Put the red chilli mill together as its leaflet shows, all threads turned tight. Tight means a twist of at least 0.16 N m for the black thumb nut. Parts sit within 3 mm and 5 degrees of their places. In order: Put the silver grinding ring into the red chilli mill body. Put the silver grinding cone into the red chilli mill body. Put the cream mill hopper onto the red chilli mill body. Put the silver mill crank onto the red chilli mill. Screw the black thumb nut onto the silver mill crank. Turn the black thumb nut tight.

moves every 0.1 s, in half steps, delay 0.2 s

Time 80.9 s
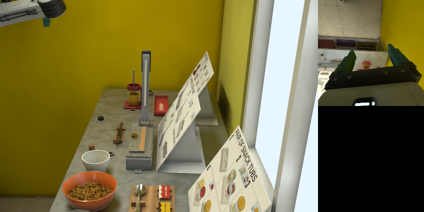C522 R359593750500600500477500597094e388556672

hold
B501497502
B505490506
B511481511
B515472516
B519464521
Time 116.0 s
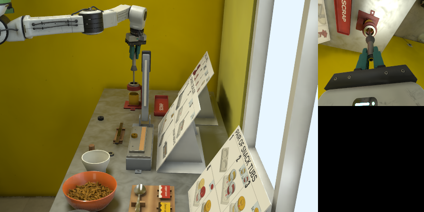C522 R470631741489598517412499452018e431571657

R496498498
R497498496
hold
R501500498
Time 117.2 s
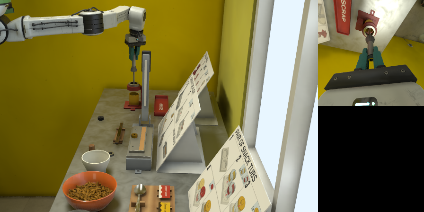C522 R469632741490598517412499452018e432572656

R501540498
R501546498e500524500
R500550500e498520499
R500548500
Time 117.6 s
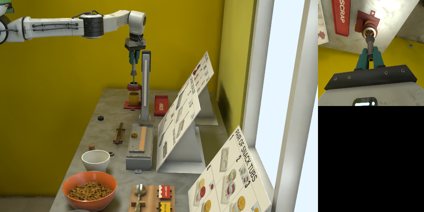C522 R469639741490598518412499452018e432575656

R500548500
R500544500
R498536499
R500524500
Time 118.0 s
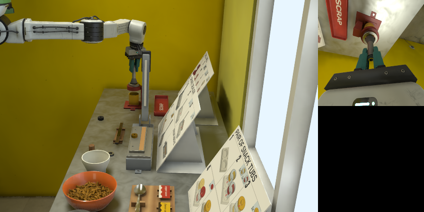C522 R469650741489598517412499452018e431580657

R499516497
R499508497
R501502498
hold
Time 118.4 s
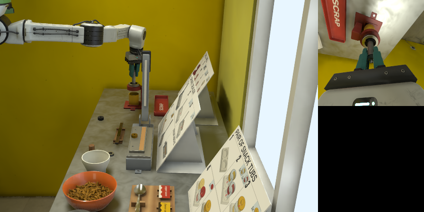C522 R469655741490598518412500452018e431584657

R500500500498500499500
hold
R498502499498500499514
hold
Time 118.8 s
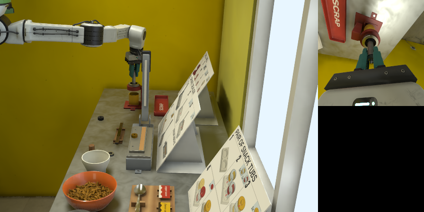C522 R469655741490598517412500452018e431585657

R500502500500500500500
hold
R500498500
hold
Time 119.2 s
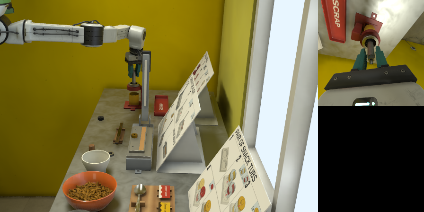C522 R469656741490598517412500452032e431585657

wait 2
R500482500
R500462500e503474499
R498446499e504466493
R497442496e504462488
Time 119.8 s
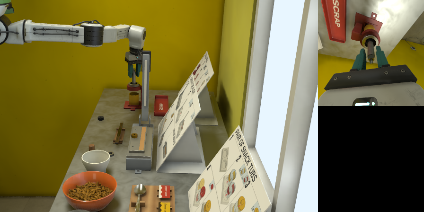C522 R469654741490598517412500452032e431584657

R496450478500504500500e509472466
R491462457498510499500e513476444
R486480427496516498500e515480415
R480488408496518498500e511478396
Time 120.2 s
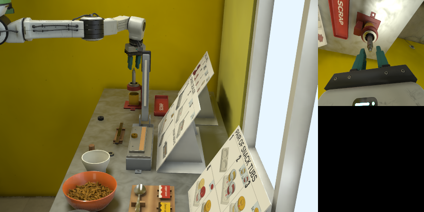C522 R469643739491598518412500453032e432577654

R478496394497520501500e503478385
R477502391497522501500
R478506390496522500500
R477506391496522500500
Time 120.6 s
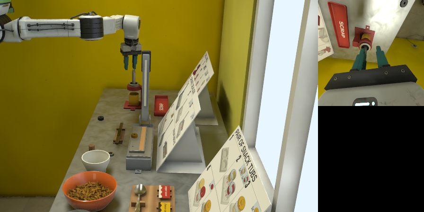C522 R465640721494598516407500464032e435572633

R477510391496522500500e479486401
R477510391496522500500e472482402
R477510391496522500500
R476516391495522502500
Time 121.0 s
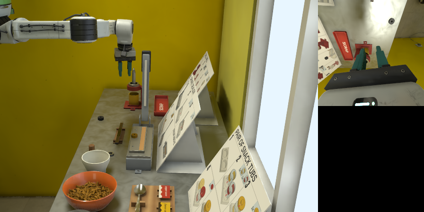C522 R461642698497599514402500480032e431570610

R476514393495522502500
R476514393496522500500e455492418
R476516393496522500500e448490417
R477516391497522501500e444492421
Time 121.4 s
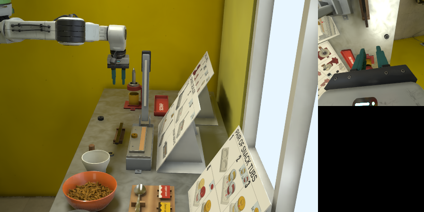C522 R456645675500599511400500497032e424568590

R476518393496520503500
R476518393495520502500
R478520394495522502500
R476522393496522500500
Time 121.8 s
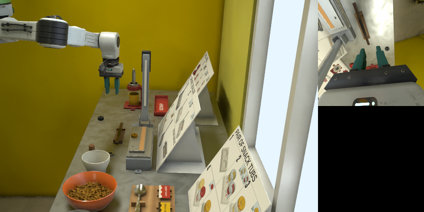C522 R451648652501600509401500513032e412567573

R476522393497522501500e430496444
R476524395496522503500
R478524394495522502500
R478526394495520502500
